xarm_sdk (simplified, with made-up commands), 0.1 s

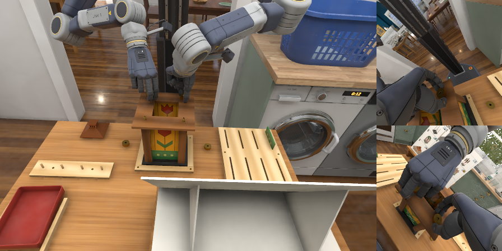R 394 -51 189, 0 1 -100, 93 36 1, 25, tips 15 26 124, 23 67 125, 7 65 125, -10 40 66, -21 39 60. L 393 58 187, 0 -1 -100, 98 18 0, 23, tips 15 -27 124, 24 -65 126, 7 -65 125, -10 -40 66, -21 -39 59. Base. Camera 973 46 577, -74 4 -67, 0 100 6
right.set_servo_cartesian([393.6, -51.3, 188.7, 179.6, -0.6, 110.9])
right.set_gripper_position(218)
right.move_thumb(14.8, 26.4, 124.2)
right.move_index(23.4, 66.8, 124.9)
right.move_middle(6.6, 65.3, 125.1)
right.move_ring(-9.9, 40.0, 66.1)
right.move_little(-20.9, 39.3, 59.5)
left.set_servo_cartesian([393.3, 57.8, 187.4, 179.9, 0.3, 100.6])
left.set_gripper_position(204)
left.move_thumb(15.3, -27.0, 124.3)
left.move_index(23.9, -64.9, 125.6)
left.move_middle(6.6, -65.2, 125.2)
left.move_ring(-9.9, -40.3, 66.2)
left.move_little(-21.5, -39.4, 59.5)
base.move(0.0, 0.0, 0.0)

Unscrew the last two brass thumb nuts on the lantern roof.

right.set_servo_cartesian([392.5, -52.3, 188.3, 179.9, 0.1, 96.4])
right.set_gripper_position(189)
right.move_thumb(14.8, 25.4, 124.2)
right.move_index(23.5, 64.6, 124.9)
right.move_middle(6.6, 62.5, 125.1)
right.move_ring(-10.1, 40.0, 65.5)
right.move_little(-21.4, 39.3, 59.1)
left.set_servo_cartesian([394.4, 57.4, 188.0, 179.8, 0.1, 85.8])
left.set_gripper_position(57)
left.move_thumb(15.2, -30.7, 124.2)
left.move_index(23.9, -62.8, 124.6)
left.move_middle(6.6, -63.2, 124.2)
left.move_little(-21.6, -39.5, 59.0)
base.move(0.1, 0.1, 0.0)
